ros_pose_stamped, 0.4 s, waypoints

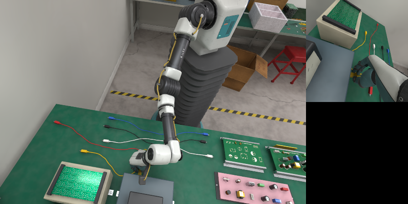R 395 -596 71, 22 8 -97, -76 -61 -22, 8, tips 13 37 125, 25 58 127, 6 61 126, -10 41 62, -21 40 56. Base. Camera 588 -691 870, -53 33 -78, 44 90 8
pose: {position: {x: 0.3947, y: -0.5955, z: 0.0707}, orientation: {x: -0.892, y: 0.436, z: -0.080, w: 0.085}}
gripper: {position: 0.0076}
thumb: {thumb_x: 0.0132, thumb_y: 0.0371, thumb_z: 0.1246}
index: {index_x: 0.0250, index_y: 0.0584, index_z: 0.1266}
middle: {middle_x: 0.0061, middle_y: 0.0610, middle_z: 0.1264}
ring: {ring_x: -0.0099, ring_y: 0.0409, ring_z: 0.0619}
little: {little_x: -0.0210, little_y: 0.0398, little_z: 0.0563}
base: {forward: 0.0000, left: 0.0000, turn_left: 0.000}

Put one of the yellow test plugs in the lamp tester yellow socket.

pose: {position: {x: 0.4059, y: -0.6000, z: 0.0733}, orientation: {x: -0.882, y: 0.457, z: -0.080, w: 0.083}}
gripper: {position: 0.0000}
thumb: {thumb_x: 0.0143, thumb_y: 0.0469, thumb_z: 0.1220}
index: {index_x: 0.0227, index_y: 0.0500, index_z: 0.1237}
middle: {middle_x: 0.0061, middle_y: 0.0530, middle_z: 0.1239}
ring: {ring_x: -0.0100, ring_y: 0.0414, ring_z: 0.0577}
little: {little_x: -0.0211, little_y: 0.0404, little_z: 0.0538}
base: {forward: -0.0004, left: 0.0002, turn_left: -0.001}
